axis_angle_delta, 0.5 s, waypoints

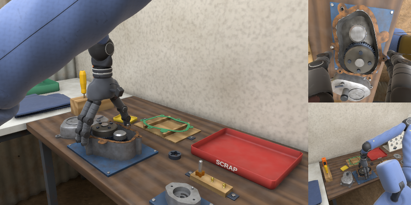R 547 -159 891, 0 0 -100, -99 12 0, 152, tips 0 -91 176, 15 89 178, -15 89 178. Camera 17 -756 1238, 76 57 -31, 60 -80 0

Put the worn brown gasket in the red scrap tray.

position: -0.1 0.0 0.0; rotation: 0.50 -0.69 0.52 0.2; gripper: 13.3; thumb: 0.0 1.3 0.0; index: 0.0 -1.2 0.0; middle: 0.0 -1.2 0.0
